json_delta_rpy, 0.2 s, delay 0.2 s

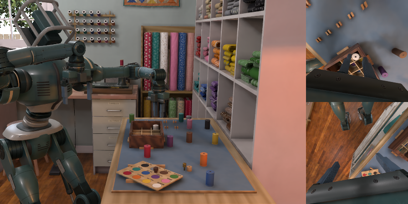R 350 -39 267, 0 0 -100, 0 100 0, 110. L 402 427 120, 1 1 -100, 100 -5 1, 33. Base. Camera 1464 -849 560, -64 74 -22, 75 66 1

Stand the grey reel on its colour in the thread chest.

{"left": {"position": {"x": 0.3, "y": 44.5, "z": -0.7}, "rotation": {"roll": 1.4, "pitch": -0.5, "yaw": -0.9}}}
